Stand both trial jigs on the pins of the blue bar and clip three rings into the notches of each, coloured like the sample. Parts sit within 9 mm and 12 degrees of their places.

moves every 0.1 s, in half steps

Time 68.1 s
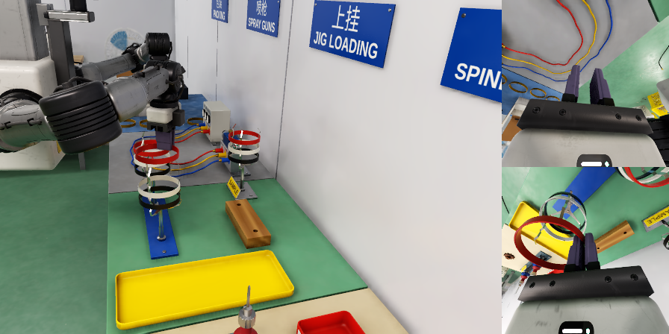C523 R449589479500600500521500598005e433546399 L421584591500600499434500425020e384562660

hold
R500514497500500503500
R500530497
R502542499
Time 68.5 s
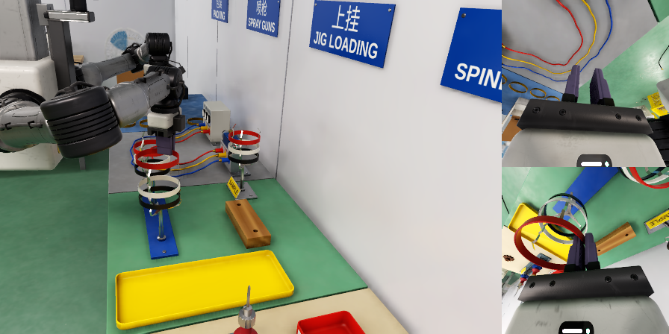C523 R449594478499600500521500598005e434547398 L421584591500600499434500425020e384562660

R501546502
R501544502
R501538502
R500528500
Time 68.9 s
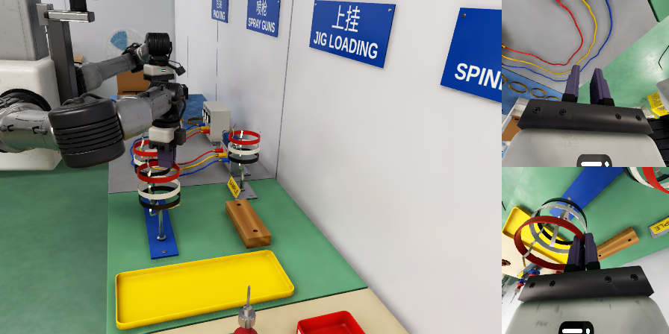C523 R450602479499600500521500598005e435552398 L421584591500600499434500425020e384562660

R498518501500498500511
R500508500
R500504500500500500500
hold
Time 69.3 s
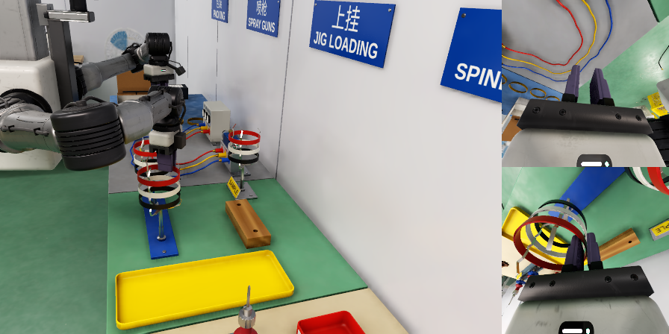C523 R450604479499600500521500598010e436553398 L421584591500600499434500425020e384562660

hold
hold
hold
hold
R500464500e494476502
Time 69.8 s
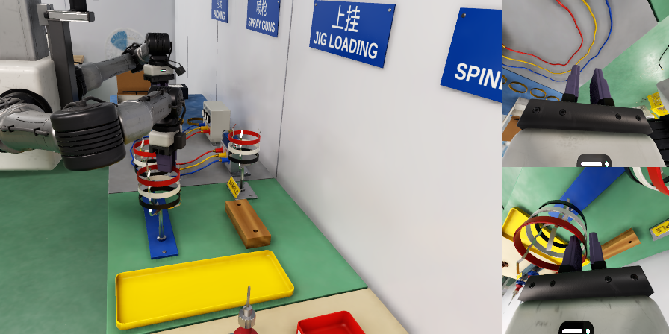C523 R449604479499600500521500598016e436553398 L421584591500600499434500425020e384562660

R499428498500500500524e487460500
R486412496e482458494
R470414491e477460491
R444430482
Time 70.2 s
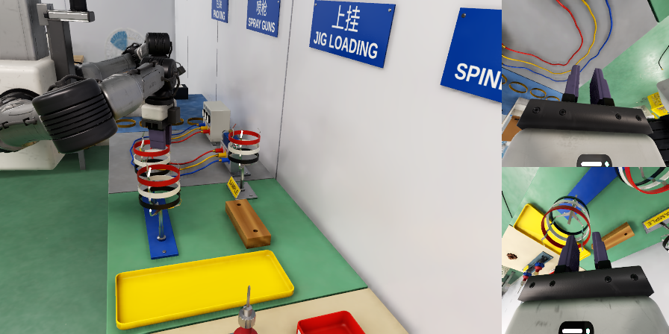C523 R445585477499600500521500598029e432545397 L421584591500600499434500425020e384562660

R423454475
R419482473
R427500477
R455506486
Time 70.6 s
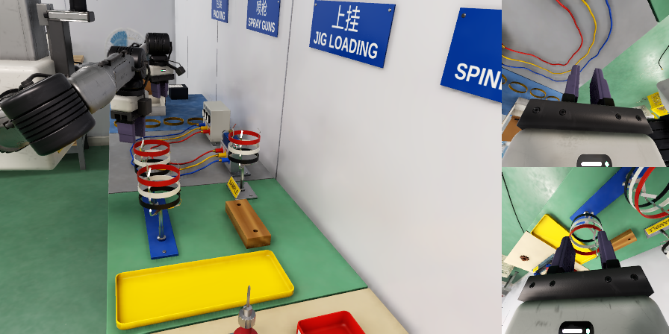C523 R430582472499600500521500598040e425543391 L421584591500600499434500425020e384562660

hold
hold
hold
hold
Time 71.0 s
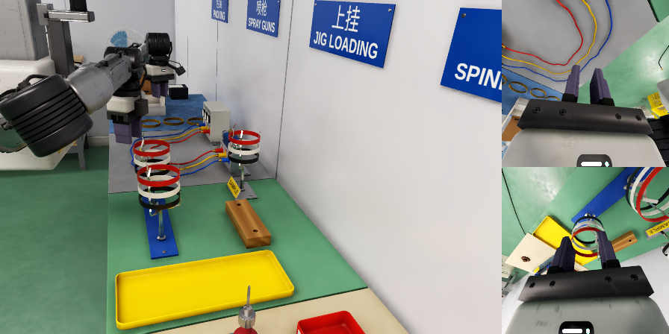C523 R428582472499600500521500598040e424543390 L421584591500600499434500425020e384562660

hold
hold
hold
hold
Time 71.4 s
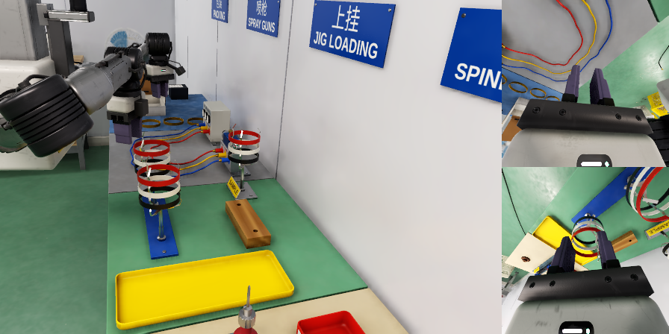C523 R428582472499600500521500598040e424543390 L421584591500600499434500425020e384562660

hold
hold
hold
hold
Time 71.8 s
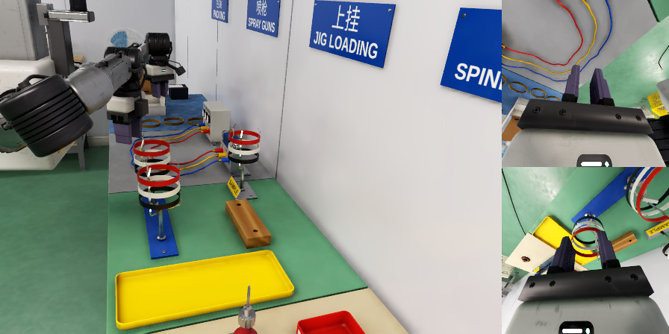C523 R428582472499600500521500598040e424543390 L421584591500600499434500425020e384562660

done
